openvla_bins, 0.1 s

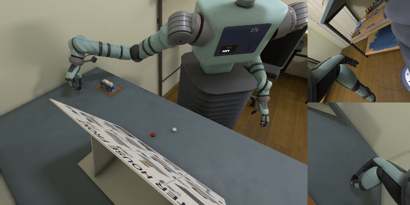R -380 -76 752, 3 73 69, -53 59 -61, 5, tips 13 27 104, 14 50 105, 6 38 53. L 628 100 907, 4 73 69, -12 -68 72, 81, tips 13 10 103, 18 -89 104, 3 -90 105. Base. Camera 1286, -4 -73 -68

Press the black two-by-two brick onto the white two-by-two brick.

147 123 125 128 132 132 0 128 128 128 128 128 128 128 128 128 128 128 128 128 128 128 255 128 128 128 128 128 128 128 128 128 128 128 128
